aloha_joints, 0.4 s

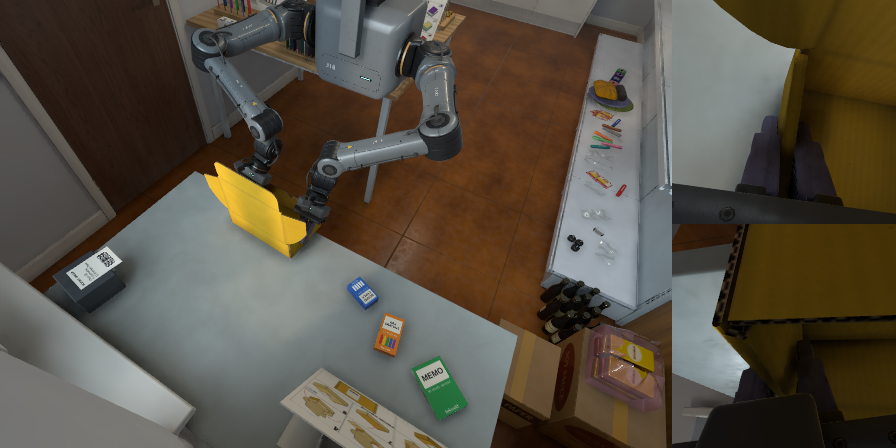R joints 91 19 -113 99 -70 -39 -10, 559 -115 823, 57 -15 -81, 4 99 -16, 23. L joints 91 30 -115 102 -51 -37 -27, 572 123 816, 57 -3 -82, -5 -100 0, 13. Torso joints 344. Base. Camera 1094 488 1705, -55 -27 -79, -50 86 6
[1.585, 0.519, -1.999, 1.788, -0.892, -0.638, -0.472, 0.14, 1.590, 0.336, -1.979, 1.733, -1.228, -0.674, -0.176, 0.25, 0.344, 0.000, 0.000, 0.000]

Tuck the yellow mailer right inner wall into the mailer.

[1.584, 0.517, -1.998, 1.789, -0.897, -0.640, -0.463, 0.09, 1.555, 0.319, -2.004, 1.693, -1.209, -0.697, -0.182, 0.35, 0.343, 0.000, 0.000, 0.000]
